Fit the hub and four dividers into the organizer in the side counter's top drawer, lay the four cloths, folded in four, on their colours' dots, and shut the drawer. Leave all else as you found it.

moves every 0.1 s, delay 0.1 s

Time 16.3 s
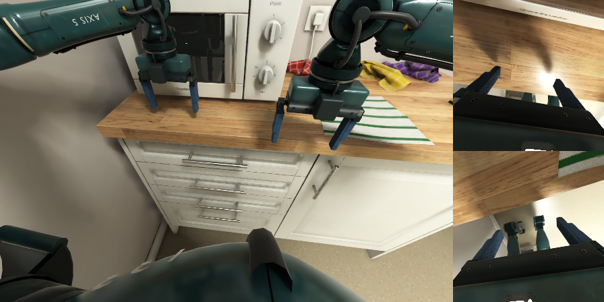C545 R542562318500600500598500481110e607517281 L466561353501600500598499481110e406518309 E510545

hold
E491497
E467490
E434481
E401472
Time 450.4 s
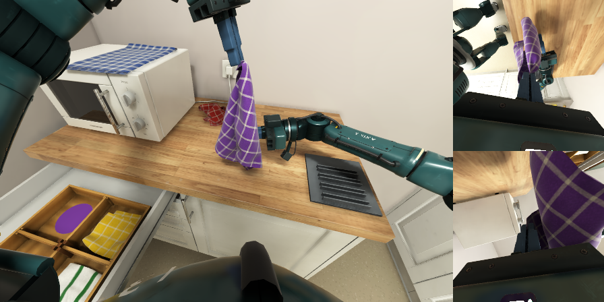C542 R509576351402517508492500400002e605558286 L507524340532594488557491582001e434511313 E508542

hold
hold
hold
hold
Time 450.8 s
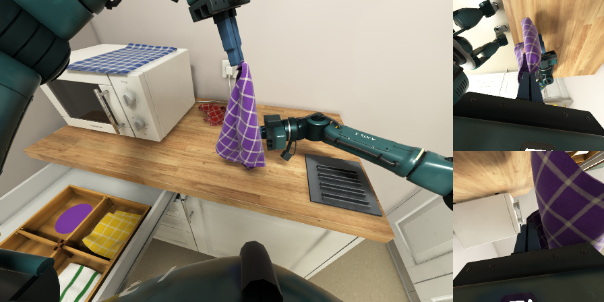C542 R509576351402517508492500400002e605558286 L507524340532594488557491582001e434511313 E508542

hold
hold
hold
hold
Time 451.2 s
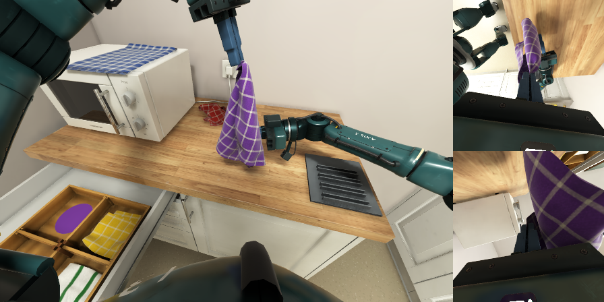C542 R509576351402517508492500400002e605558286 L507524340532594488557491582001e434511313 E508542

hold
hold
hold
hold
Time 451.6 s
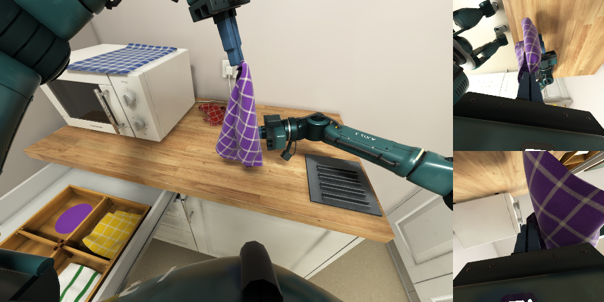C542 R509576351402517508492500400002e605558286 L507524340532594488557491582001e434511313 E508542

hold
hold
hold
hold
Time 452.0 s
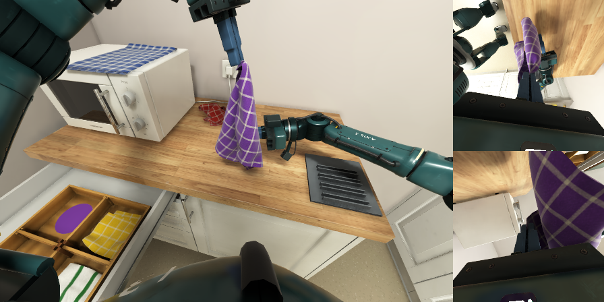C542 R509576351402517508492500400002e605558286 L507524340532594488557491582001e434511313 E508542

hold
hold
hold
hold
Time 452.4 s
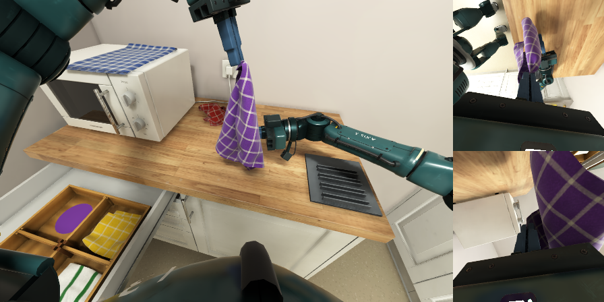C542 R509576351402517508492500400002e605558286 L507524340532594488557491582001e434511313 E508542

hold
hold
hold
hold
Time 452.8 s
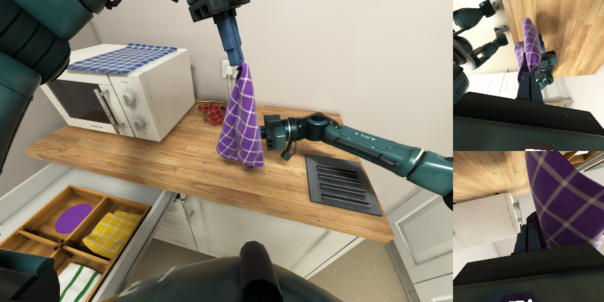C542 R509576351402517508492500400002e605558286 L507524340532594488557491582001e434511313 E508542

hold
hold
hold
hold
hold
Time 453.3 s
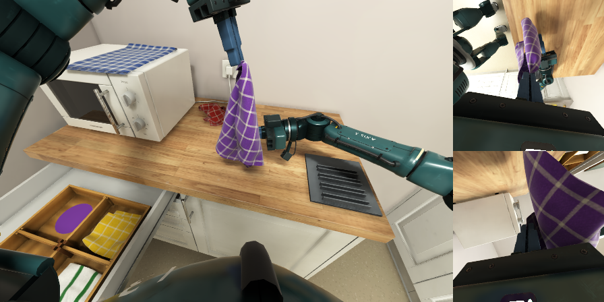C542 R509576351402517508492500400002e605558286 L507524340532594488557491582001e434511313 E508542

hold
hold
hold
R504497497500501497500 L494501498502503500500
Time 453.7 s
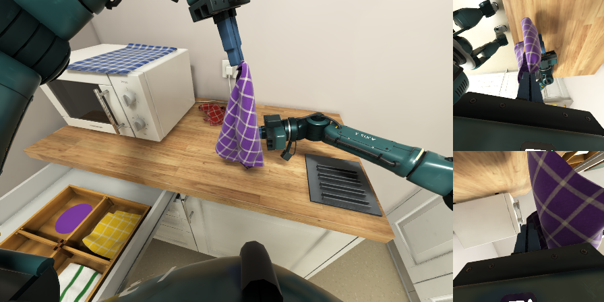C542 R509576351402517508492500400002e605558286 L507524340532594488557491582001e434511313 E508542

R509494493499502493500 L488503497503507501500
R513490489499503488500 L482504496504512501500e484498496
R516488486498504485500 L478506495505515502500e480496494
R519487485498504485500 L476506495506515502500e479498494
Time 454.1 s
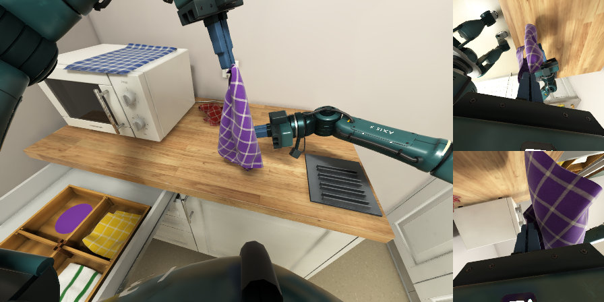C542 R514572347406532512487500401002e612547282 L500526339529595489569487571001e427511312 E508542

R519486484498504485500 L476506494505515502500e479499493
R515487481497503484500 L480508492505515502500e481498493
R511487478497502484500 L485509488505515503500e484499494
R509487475497502483500 L487510486505516504500
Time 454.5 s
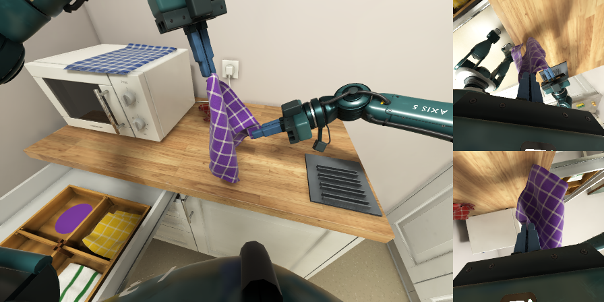C542 R520566339416552515483500402002e617530276 L492529335524597491583484554001e419510309 E508542

R508487474497502483500 L489510485504515504500
R506488474497502484500 L490510485504514503500e489500495
R507487474497502484500 L490510484504515503500e488495492
R507486473496501483500 L489510484504515504500e487497492
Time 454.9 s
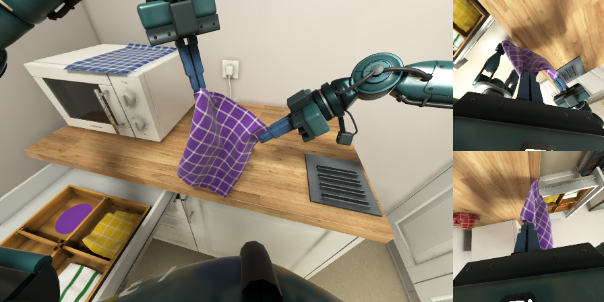C542 R523561328431571515479500402002e617514270 L487534329517598493593486533001e414510307 E508542

R506486473496501483500 L490510484504515504500
R503487473496502483500 L491512484504515504500
R501487473496502484500 L492513483503516505500
R499487472496501484500 L492513483503516505500
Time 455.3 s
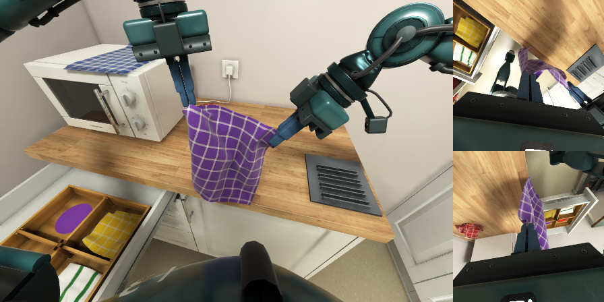C542 R525555316451586512477500403002e612500265 L483539322510599496599491510001e410512305 E508542

R498486472496501484500e480469492 L492513484502515505500
R498486471496502484500e477469491 L492514484502515505500e494498496
R498486473496502485500 L493513484502515505500e494493493
R498489478497501488500 L495510487502512504500e495495495
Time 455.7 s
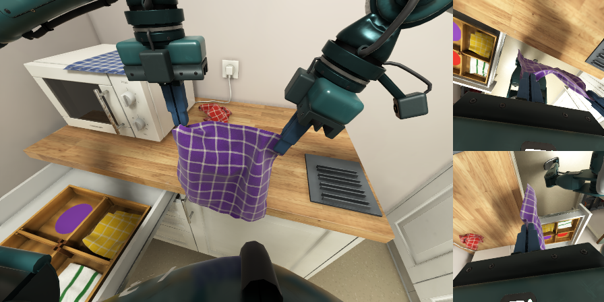C542 R524549304472596508474500403002e603488262 L480545315502600498599498488001e407511304 E508542

R499493485498501491500 L497507491502508503500e497499498
R500497493 L498504496501504501500e498500499
R500499498499500499500
hold
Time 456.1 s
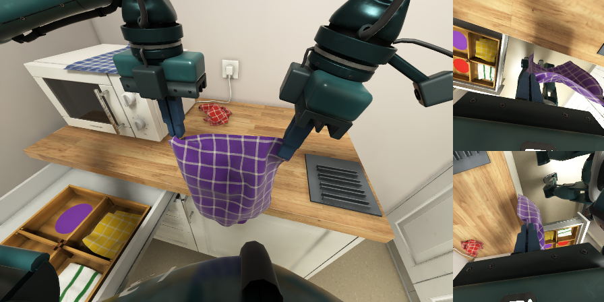C542 R524547300480598506474500404002e600485261 L479547313500600500598500480001e407511303 E508542

R500500500
hold
hold
hold
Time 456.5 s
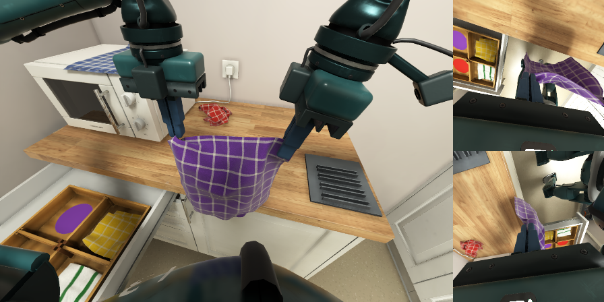C542 R524547300480598506474500403002e600485261 L479547313500600500598500480001e406511303 E508542

hold
hold
hold
hold
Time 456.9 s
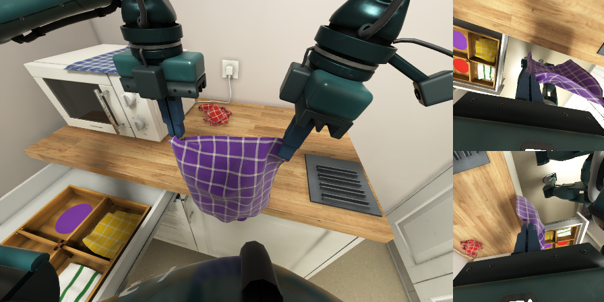C542 R524547300480598506474500403002e600485261 L479547313500600500598500480001e407511303 E508542

hold
hold
hold
hold
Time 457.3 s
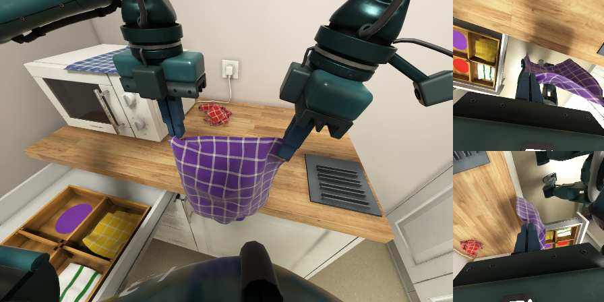C542 R524547300480598506474500403002e600485261 L479547313500600500598500480001e407511303 E508542

hold
hold
hold
hold
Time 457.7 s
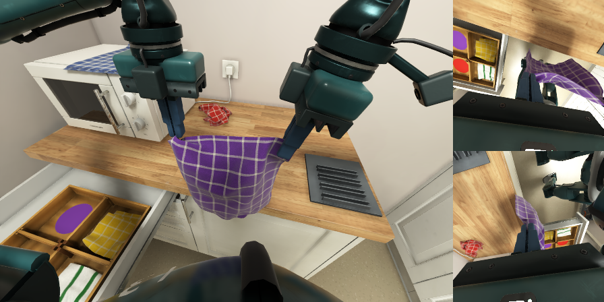C542 R524547300480598506474500403002e600485261 L479547313500600500598500480001e407511303 E508542

hold
hold
hold
hold
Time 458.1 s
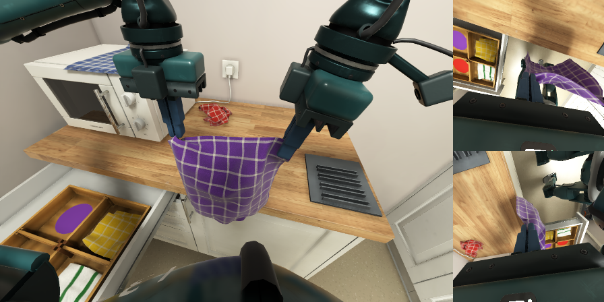C542 R524547300480598506474500403002e600485261 L479547313500600500598500480001e407511303 E508542

hold
hold
hold
hold
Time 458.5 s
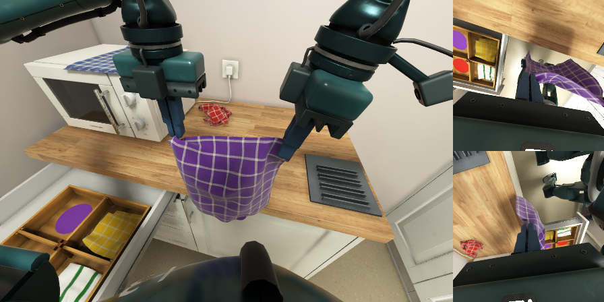C542 R524547300480598506474500403002e600485261 L479547313500600500598500480001e407511303 E508542

hold
hold
hold
hold
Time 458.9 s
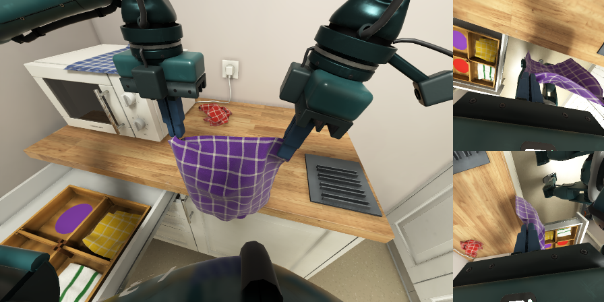C542 R524547300480598506474500403002e600485261 L479547313500600500598500480001e407511303 E508542

hold
hold
hold
hold
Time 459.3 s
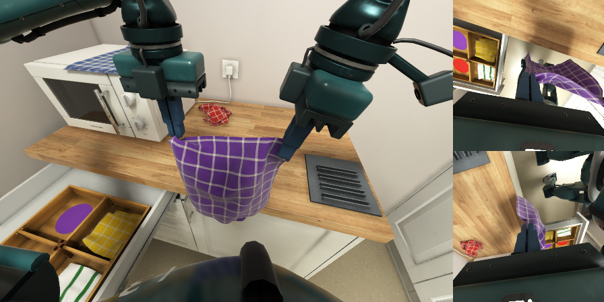C542 R524547300480598506474500403002e600485261 L479547313500600500598500480001e407511303 E508542

hold
hold
hold
hold
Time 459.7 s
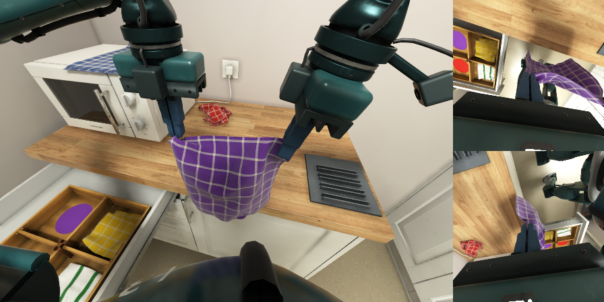C542 R524547300480598506474500403002e600485261 L479547313500600500598500480001e407511303 E508542

hold
R502507499 L498502500500501500500
R503513497 L496505500500502500500
R504517497 L495506500500503500500
R505515497 L495506499500503500500
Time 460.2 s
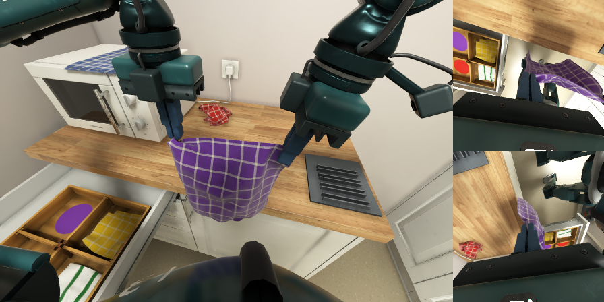C542 R525551299480598506474500403002e601486261 L478548313500600500597500478001e405512303 E508542

R503510498
L498501500
hold
hold
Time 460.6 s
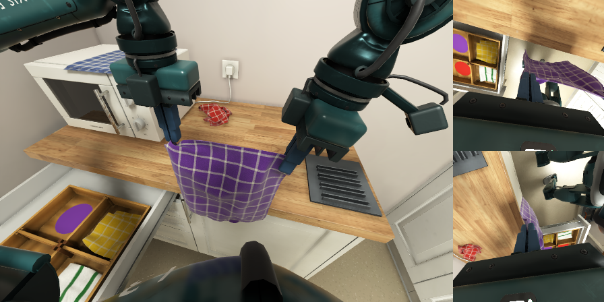C542 R526554299480598506474500403002e602487261 L477549312500600500597500476001e404513303 E508542

hold
hold
hold
hold
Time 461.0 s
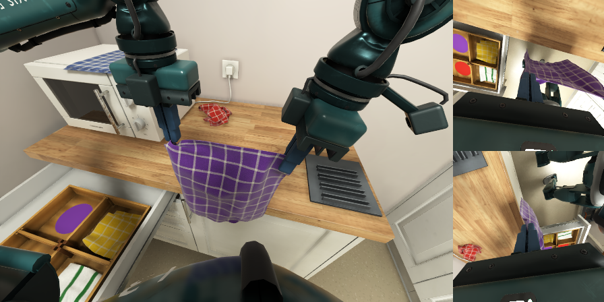C542 R526554299480598506474500403002e602487261 L477549312500600500597500476001e404513303 E508542

hold
hold
hold
hold
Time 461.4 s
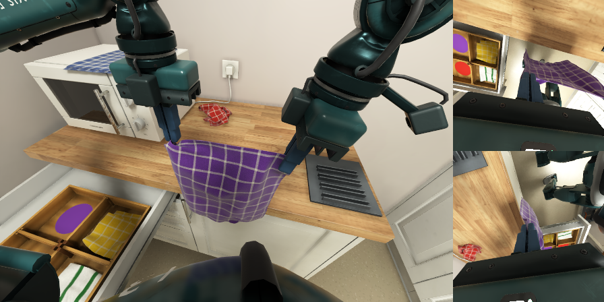C542 R526554299480598506474500403002e602487261 L477549312500600500597500476001e404513303 E508542

hold
R502496507501500499500 L502497507501500500500
R504492515502500499500 L504494515502500500500
R506488523503500498500 L506491523503500499500
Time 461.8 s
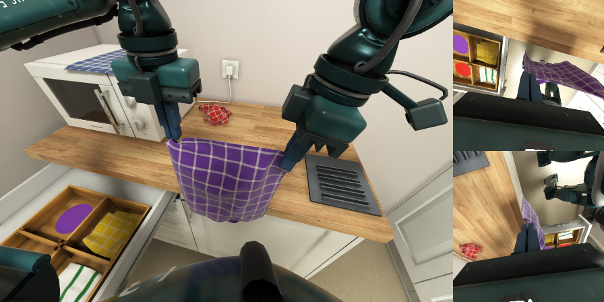C542 R526552302481598507474502403002e602487262 L477548315500600501597501477001e405513303 E508542

R508485529504501497500e493497502 L508489528504500499500
R508484531505501497500e492496503 L509488531505500499500
R508484532505500497500e492497505 L508489532506500499500
R509489533505500497500e493499507 L508492533506500498500
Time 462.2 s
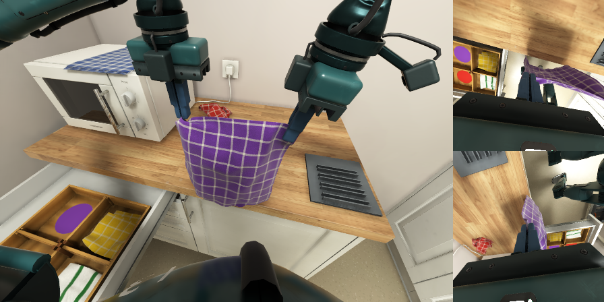C542 R530545315485598513474509404002e599486264 L481543328501600508597500477001e410511306 E508542

R509494534506500498500e494502508 L509496534506500498500
R510498536506500498500e495503509 L510499536506500499500
R510501537507500498500 L510501537507500499500
R510502538507500498500 L510502538507500498500
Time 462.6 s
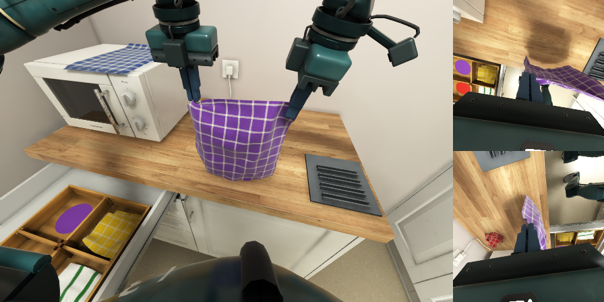C542 R534544330488597521474517405002e596487268 L485542343504599516597500477001e416511308 E508542

R510502538507500498500 L510502537507500498500
R510501538507500498500 L510502537507500498500
R510501537507500499500 L510502537507500498500
R510501537507500499500e492505511 L510502538507500498500
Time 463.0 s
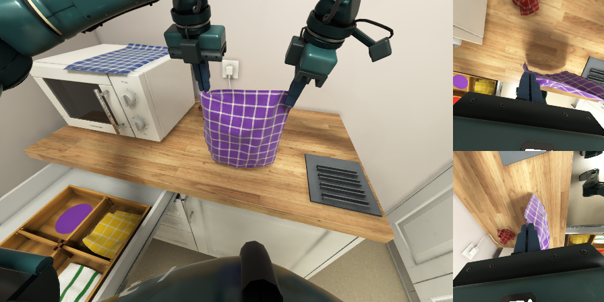C542 R538545344490595529475526407002e594489272 L489543357506597525597500477001e420512311 E508542

R510502538507500498500 L510502538507500498500
R510501538507500498500 L510501537507500498500
R509502538507500498500 L510501537507501498500
R510501537507500499500 L511502537507501499500
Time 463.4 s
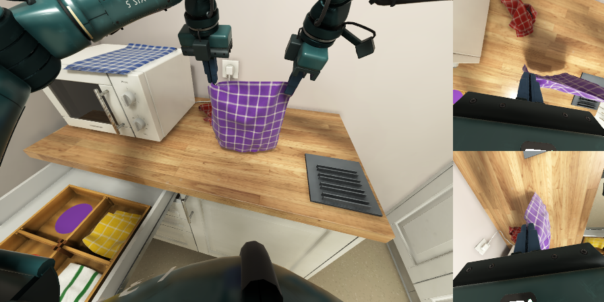C542 R542545360492592538476535409002e591492278 L493543373509594533597499477001e428514313 E508542

R510501537507500499500 L511502538507500499500
R510501538507500498500 L510501538507500498500
R509502535507500498500 L509502534507500498500
R505507521 L505508521
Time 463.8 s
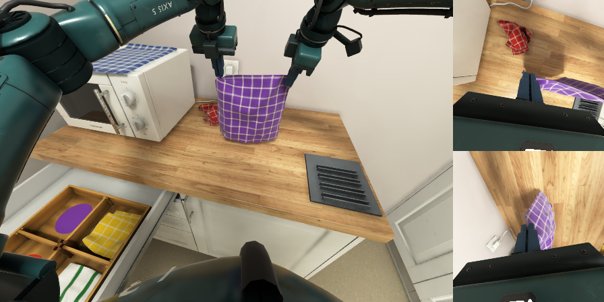C542 R547546377495588547477545414002e586498285 L498544390511590543597499476001e440516316 E508542

R501514504503500500500e500500501 L502514505503500499500
R498518494e504497496 L499517494
R497518489e507498496 L497519489e482504499
R496520485499500500500 L496520485498500500500
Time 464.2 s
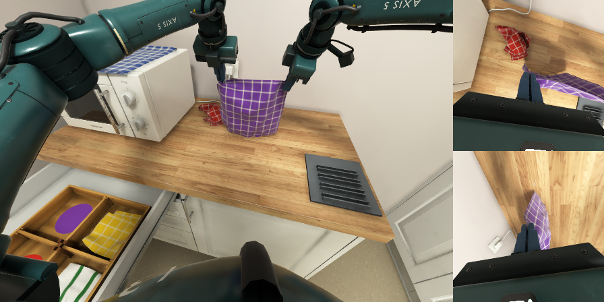C542 R547553377495587550477547415002e587499285 L498551390512588546597499476001e436519317 E508542

R496520481497500500500 L496519481497500500500
R495519478497501501500 L495519478497500501500
R494518477497500501500 L494519478497500501500
R494518478496500501500 L494519477496501501500
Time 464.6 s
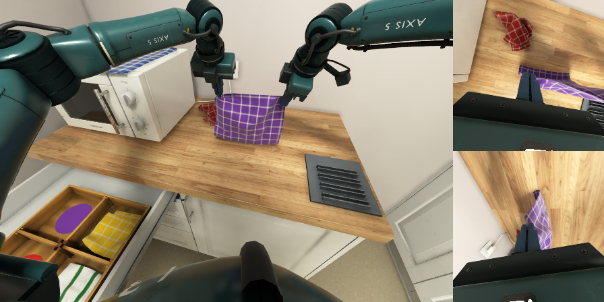C542 R545560369495588547476544414002e590498283 L496558383511590543597499477001e430520316 E508542

R495519478496500501500 L494519477496501501500
R494520477496500501500e508503498 L494519477496500501500
R494519477497500501500e510507499 L494519478496500501500
R494519477497500501500 L494519478496500501500
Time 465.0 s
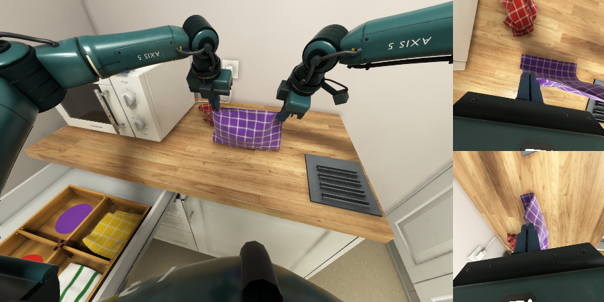C542 R542569358493591542476539411002e594499282 L493567372510592537597499476001e422524315 E508542

R494519478496500501500 L494519478497500501500
R494518478496500501500 L494518477497500501500
R494517476496500501500 L494517476496500501500
R494514474496500501500 L493513475495500501500
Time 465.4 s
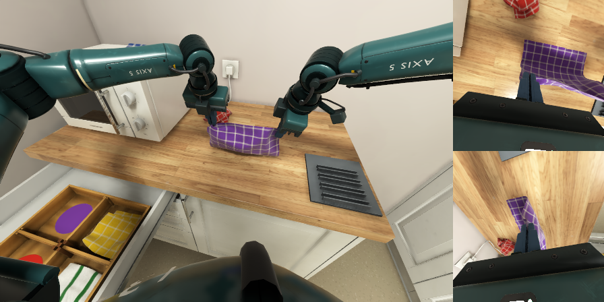C542 R539577349492593537475534409002e596500281 L490575362508594533597500476001e417526313 E508542

R493511473495500501500 L493511473495500501500
R492509473495500501500 L492509472495500501500
R492508472495500501500 L492509472495500501500
R493509472495500501500 L493509472495500501500
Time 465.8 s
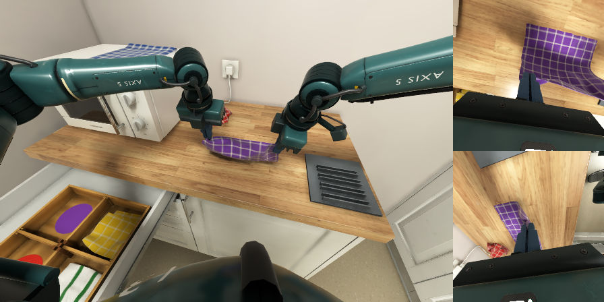C542 R536581337490595531475528407002e597499280 L487579350507596526597499477001e411528311 E508542

R493509472495500502500e501497497 L493509472495500502500
R493509472495500502500 L493509473495500502500
R492509472494500501500 L492509472494500501500
R492510472494500501500 L492510472494500501500
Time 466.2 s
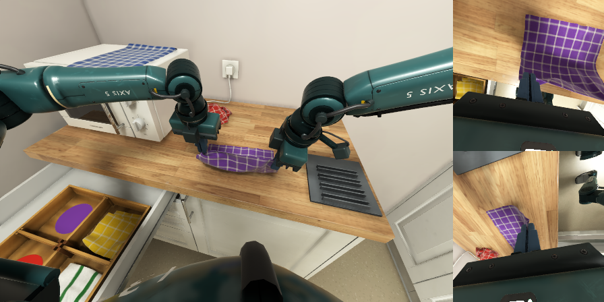C542 R533585327488596525474521406002e597498279 L484583340505598521597500477001e409528310 E508542

R493509474495500501500 L493509474495500501500e494500496
R496505483 L496506483497500501500
L499501494
hold
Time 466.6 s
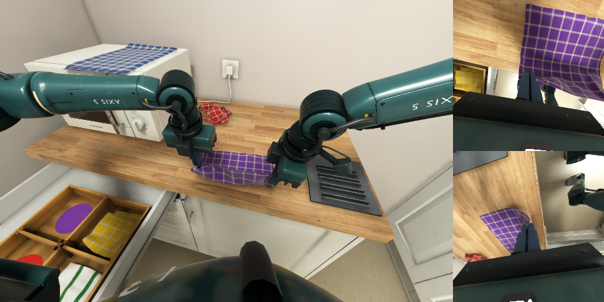C542 R531587318487597520474516405002e597498279 L482586331504599515597500477001e406529309 E508542

hold
hold
hold
R499502495499500500500 L499502495499500500500
R498504490498500501500 L498503491498500501500
